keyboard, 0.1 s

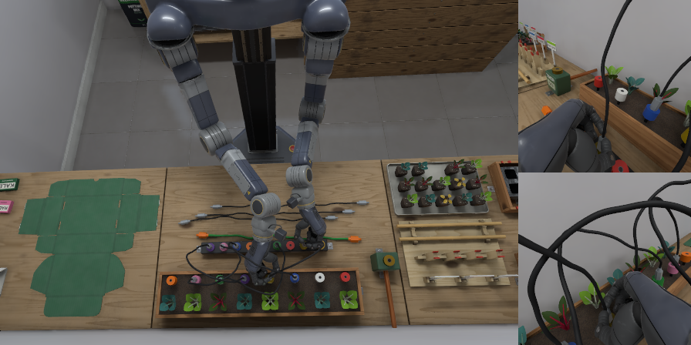R -18 1009 51, 44 70 -56, -78 -1 -63, 0, tips 18 35 105, 19 54 107, 6 44 69, -10 41 61, -22 40 55. L 92 1069 162, -37 71 -60, -85 0 52, 1, tips 18 -35 107, 19 -58 108, 7 -44 74, -10 -40 66, -21 -39 59. Base. Camera 1143, -5 93 37, 100 5 0

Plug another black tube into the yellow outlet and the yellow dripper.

R> f2 little 1 0 1 L> f1 x1
